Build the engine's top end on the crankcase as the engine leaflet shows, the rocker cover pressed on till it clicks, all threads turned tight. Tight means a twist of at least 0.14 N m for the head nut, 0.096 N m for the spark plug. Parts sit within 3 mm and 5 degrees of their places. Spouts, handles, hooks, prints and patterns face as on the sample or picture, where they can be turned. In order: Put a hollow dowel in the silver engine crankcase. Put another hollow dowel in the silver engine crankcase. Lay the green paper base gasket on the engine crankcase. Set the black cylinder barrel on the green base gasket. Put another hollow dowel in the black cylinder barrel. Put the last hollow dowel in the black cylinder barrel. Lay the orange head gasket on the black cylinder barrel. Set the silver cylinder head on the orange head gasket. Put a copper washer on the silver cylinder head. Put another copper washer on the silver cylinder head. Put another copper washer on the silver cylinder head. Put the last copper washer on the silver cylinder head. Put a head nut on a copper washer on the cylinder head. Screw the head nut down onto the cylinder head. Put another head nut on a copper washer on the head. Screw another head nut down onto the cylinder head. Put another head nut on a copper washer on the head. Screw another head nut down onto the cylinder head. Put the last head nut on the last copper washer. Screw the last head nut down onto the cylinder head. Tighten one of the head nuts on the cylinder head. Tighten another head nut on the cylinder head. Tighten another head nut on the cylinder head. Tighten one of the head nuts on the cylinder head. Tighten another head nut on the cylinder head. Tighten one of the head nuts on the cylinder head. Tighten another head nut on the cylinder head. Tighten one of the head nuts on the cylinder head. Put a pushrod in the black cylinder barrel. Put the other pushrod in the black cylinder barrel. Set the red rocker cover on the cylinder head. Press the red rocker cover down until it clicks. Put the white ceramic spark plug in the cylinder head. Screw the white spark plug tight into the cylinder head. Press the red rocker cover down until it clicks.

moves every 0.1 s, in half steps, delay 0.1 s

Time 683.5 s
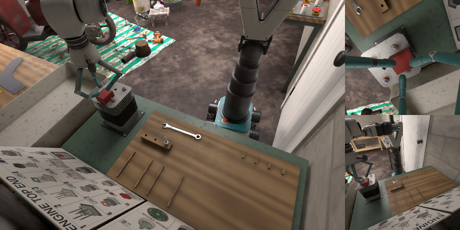C551 R427619371500600500400500496029t500479667i518510667m482511668e441559461

Rt500513493i485491492m515491491
Rt500502499i498499499m502498499
R504502502t500510496i489494495m511493495
R504514502t500494504i507504505m493504505
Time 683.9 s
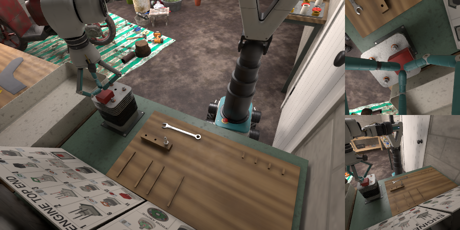C551 R427619371500600500400500496011t500487664i510506664m491505664e441559461

R504522502
R502524501t500492504
R502522501
R504522502
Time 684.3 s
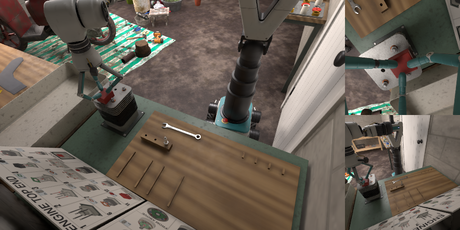C551 R427623371500600500400500496021t500483667i515508667m486508667e441560461

R504522502
R502528501500500500500t500499502
R501530503t500499502i500499501
Rt500503499i495496498m505497498
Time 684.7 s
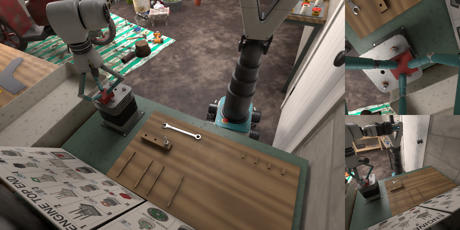C551 R428624370499600499400499496020t500484665i515509666m486508665e441560461

Rt500507497i490494496m511494496
R498526504t500511495i485491492m515491492
Rt500510496i488493494m512493494
Rt500502502i497499501m503499501
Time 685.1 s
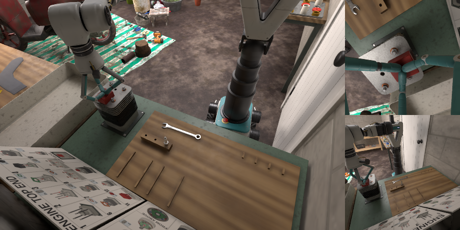C551 R428625370499600499400499496000t500493659i506502659m495502659e441560462

R500514504t500497505i501502505m498503505
R500502504t500495506i503503506m496504506
R500488504t500493506i505504505m494504506
R500474504i506505505m494504505
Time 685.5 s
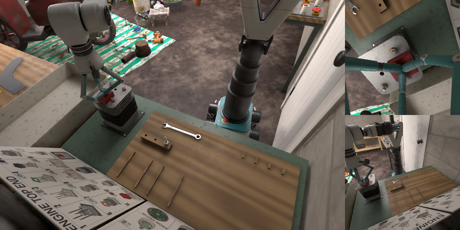C551 R427625370499600499400499496001t500492661i506502662m494503662e441560462

R503464504t500493504m495503503
R505466503t500492505i506504504m494504504
Rt500487507i512507507m488507507
Rt500483509i516509509m484509509
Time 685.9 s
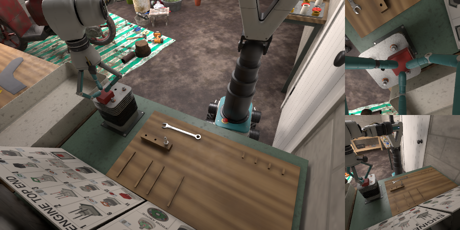C551 R427621371500600500400500496020t500482668i514508668m486508667e441560461

Rt500487506i513507506m487508506
Ri507504503m493504503
R504498502
R502508501
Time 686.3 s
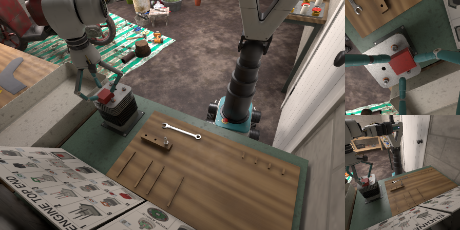C551 R427620371500600500400500496053t500467675i528516675m472516675e441559461

R503522499
R503532499
R503534499
R503524499
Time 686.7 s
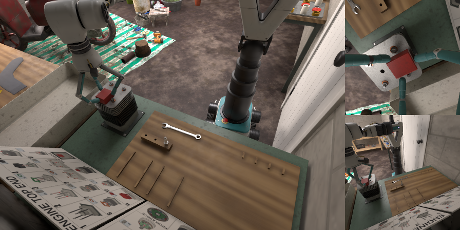C551 R427624370500600500400500496053t500467675i529516675m472516675e441560461

hold
hold
Rt500502493i498499493m502499493
Rt500505492i496498492m504498492
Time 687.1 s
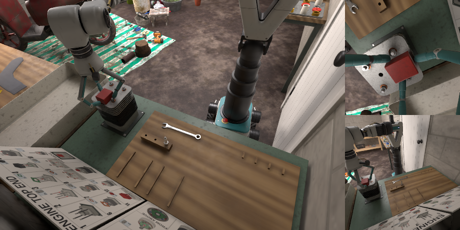C551 R427626370500600500400500496053t500467675i529516675m472516675e441561461

Ri496498494m504498494
Rt500499500i501500500m499500500
Rt500502500i498499500m502498500
Rt500505499i495497499m506496499
Rt500507497i492496497m508495497
R504496502
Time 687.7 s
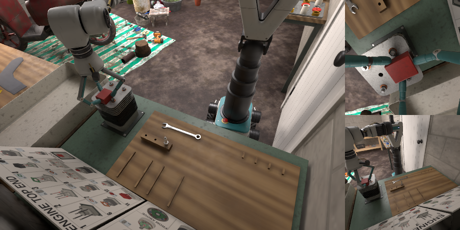C551 R427626370500600500400500496045t500471669i524514669m475515669e441561461

R504492502t500507495i493496495m508495494
R504490502m508495495
R504488502i494496496
Rt500506498
hold
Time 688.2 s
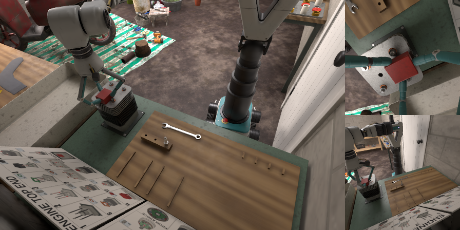C551 R427626370500600500400500496044t500471667i523514668m475515668e441561461

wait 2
Rt500506497m506493496
hold
R503492504t500510495i489494494m511490493
R503496504t500517491i482490489m518486488
Rt500508496i491495495m510493495
R503496504t500499501i501500501m500500501
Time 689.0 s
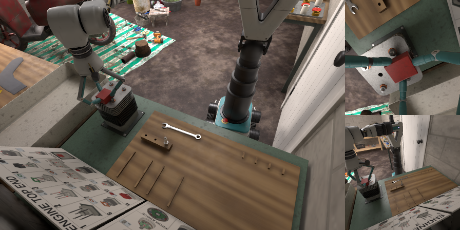C551 R427626370500600500400500496043t500472667i522513667m475515668e441561461

Rt500498501i502501501m499501501
Rt500498501i502501500m498501500
Rt500498504i502501500m498501502
Rt500497507i502501502m497501505
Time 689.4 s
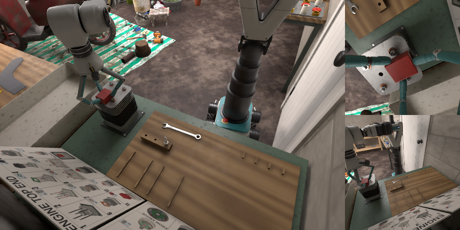C551 R427626370500600500400500496048t500469668i525514668m474517669e441561461

Rt500497508i502501504m498501506
Rt500499503i502502506
R504490502t500501499e500492500
R504478502m500499500
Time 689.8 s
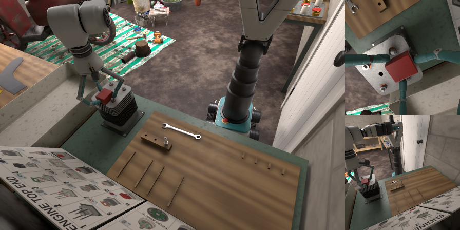C551 R427626370500600500400500496054t500466676i528516673m472518675e441561461

R504464502
R504460505
R505462503
hold
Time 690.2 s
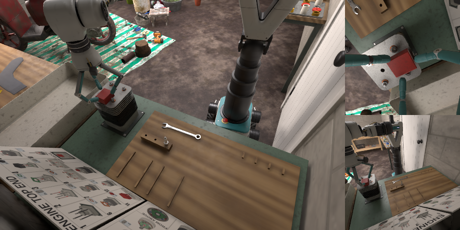C551 R427621370500600500400500496053t500467674i528517674m471517675e441559461

R504486502
hold
hold
hold
hold
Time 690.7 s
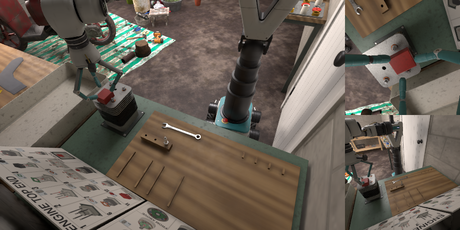C551 R427619371500600500400500496053t500467674i528517674m471517675e441559461

R516496495t500503493i498498493m502498493
R532494485t500508493i493496493m507495493
R560492468t500511495i490494495m510494495
R582492455t500510499i491495499m509495498
R602496443t500505500i496497500m505497499
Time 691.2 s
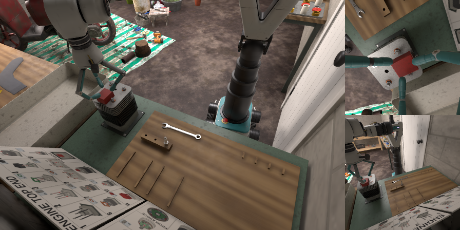C551 R431619368500600500400500496038t500475668i522513668m478513668e441559459

R611504438t500505500i496497500m505497500e506502440
R616516439t500505497i494496497m507496497e508504437
R613526439t500502500i498499500m501499500e511506431
R610540440498502499500t500505498i494497497m506497497
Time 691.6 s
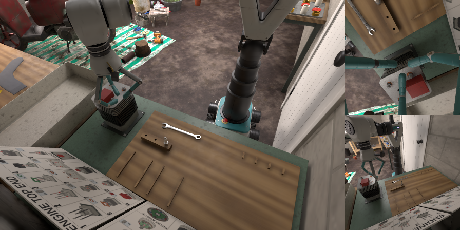C551 R448620359499600500400499496021t500483667i515508667m486508667e442559450

R607550443t500499502i501501502m498501502
R603562446i501501501
R597570449m497502502
R591576451
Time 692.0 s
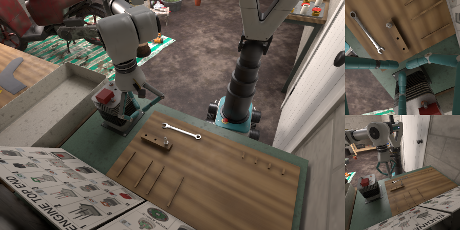C551 R465627349500600500400500497018t500484667i513507667m487507667e444562438

R585574454
R569562464e521524450
R551546475
R530524486
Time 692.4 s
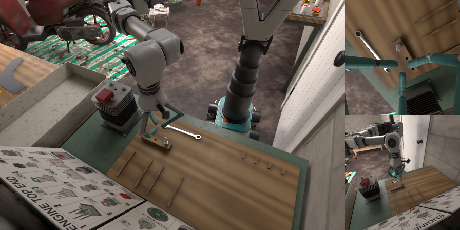C551 R478640341500600500400500497020t500484668i514508667m486508668e448567428

R516510495
hold
hold
hold
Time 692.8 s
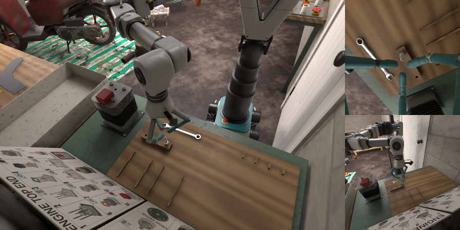C551 R482643339500600499400500497020t500484668i514508667m486508668e449568425

R502514501500502500500
R502532501
R503552499
R503560499
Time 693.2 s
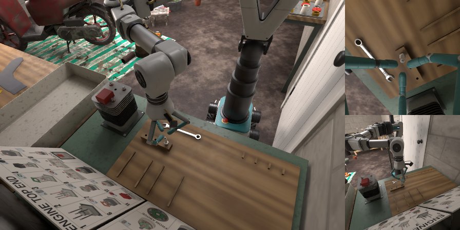C551 R482646339500600500400500498020t500484668i514508667m486508668e449569425

R503554499
R502540501
R504522502500500500500
hold
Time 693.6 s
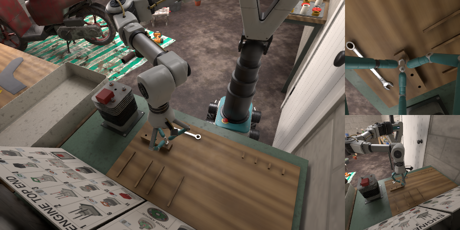C551 R482655339500600500400500498020t500484668i514508667m486508668e450573425

hold
Rt500503500i498499500m502499500
Rt500505500i496498500m504497500
Rt500505500m504497500
Rt500505500i496498500m504497500
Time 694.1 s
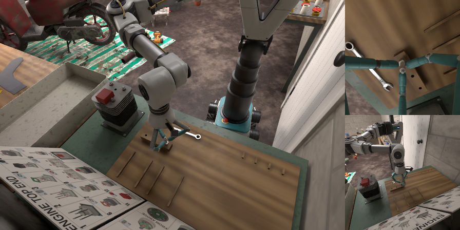C551 R482656339500600500400500498015t500486668i512507667m488507668e450574425

Rt500505500i496497500m505498500
Rt500505500i496497500m505498500
Rt500502498i498499498m502499498
Rt500503496i495497496m505497496
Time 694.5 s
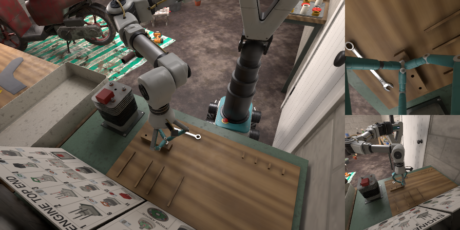C551 R482655339500600500400500498007t500491669i509505668m491505669e450574425

Rt500506495i492496494m507495494
Rm507496495
Rt500505497i493496496m507496496
hold
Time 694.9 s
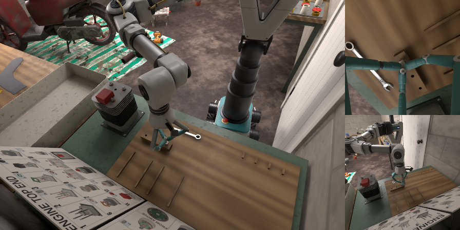C551 R482656339500600500400500498006t500491666i509505666m491505667e450574425

hold
R502488501
R502478501
R502458501
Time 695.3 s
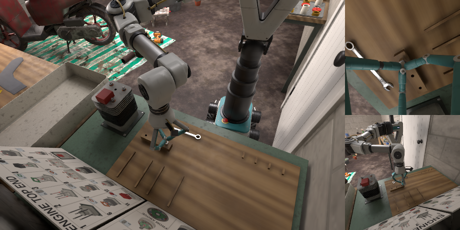C551 R482655339500600500400500498006t500491666i509505666m491505667e450574425

R500440504
R484418518
R465406536e478458543
R442406555e471456564
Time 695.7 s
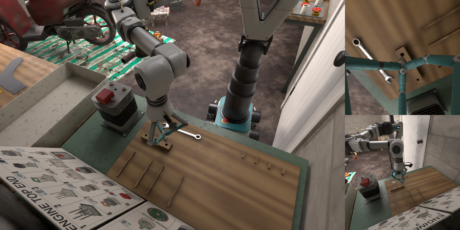C551 R480646340500600500400500498006t500492666i509505666m491505667e449571426

R428412568e469460581
R423418575e472464584
R419418577
R421420578
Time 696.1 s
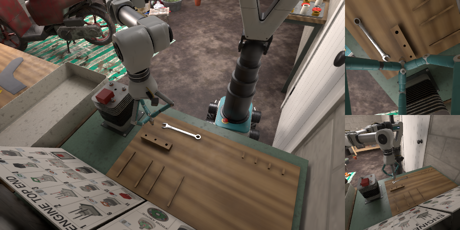C551 R469632350500600499400500498006t500492666i509505666m491505667e445564438

R419420577
R418422579
R415426580
R414436583
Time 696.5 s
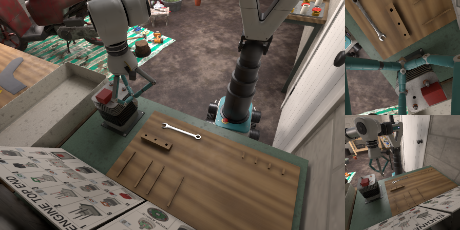C551 R455619363500600499400500498006t500492666i509505666m491505667e442559452

R410450586
R410472586
R415494580
R440516559t500504498
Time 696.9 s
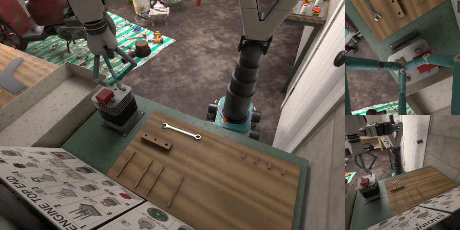C551 R440612377500600499400500498006t500492666i509505666m491505667e441558466

R466530534
R488528514
hold
hold
